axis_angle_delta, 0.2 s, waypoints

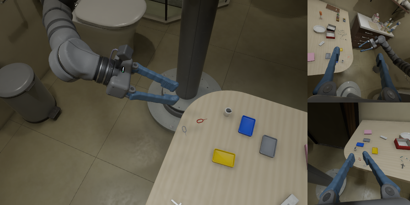R 515 -208 152, 18 88 -44, 98 -16 10, 28. L 432 39 404, 50 -71 -50, -68 -67 28, 124. Camera 834 -275 662, -50 3 -86, 12 99 -3

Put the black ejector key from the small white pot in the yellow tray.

right position: 0.4 7.8 -3.0; rotation: -0.72 0.26 0.65 9.3
left position: 0.0 0.0 0.0; rotation: -0.89 -0.19 -0.41 0.1
